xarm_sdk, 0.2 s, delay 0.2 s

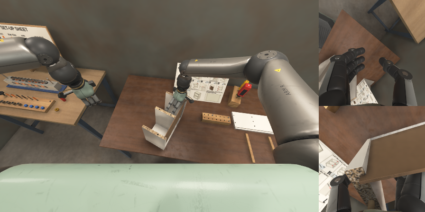R 578 -132 174, 0 0 -100, -75 66 0, 40, tips 0 -29 145, 23 99 132, 0 28 147, -23 102 129. L 496 351 356, 24 8 -97, 87 43 25, 34, tips 0 26 145, 23 -25 147, 0 -25 147, -23 -25 146. Base. Head 0 57. Camera 125 2 855, 54 0 -84, 0 -100 0
right.set_servo_cartesian([578.4, -131.7, 174.5, -179.8, 0.2, -131.6])
right.set_gripper_position(267)
right.move_thumb(0.0, -29.4, 144.8)
right.move_index(23.0, 99.4, 132.1)
right.move_middle(0.0, 27.9, 146.8)
right.move_ring(-23.0, 102.2, 129.3)
left.set_servo_cartesian([496.5, 351.4, 356.1, 165.6, 2.0, 116.1])
left.set_gripper_position(228)
left.move_thumb(0.0, 26.5, 144.6)
left.move_index(23.0, -24.9, 146.5)
left.move_middle(0.0, -25.1, 146.5)
left.move_ring(-23.0, -24.8, 146.2)
base.move(0.0, 0.0, 0.0)
head.move(0.0, 57.3)

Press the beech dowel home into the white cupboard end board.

right.set_servo_cartesian([577.2, -132.1, 161.2, -179.8, 0.2, -131.6])
right.set_gripper_position(269)
right.move_thumb(0.0, -29.3, 144.9)
right.move_index(23.0, 102.3, 129.4)
right.move_middle(0.0, 28.4, 146.8)
right.move_ring(-23.0, 103.1, 128.6)
left.set_servo_cartesian([496.1, 351.3, 356.2, 165.6, 1.9, 116.1])
left.set_gripper_position(230)
left.move_thumb(0.0, 26.6, 144.6)
left.move_index(23.0, -25.0, 146.5)
left.move_middle(0.0, -24.5, 146.8)
left.move_ring(-23.0, -24.9, 146.1)
base.move(0.1, 0.0, 0.0)
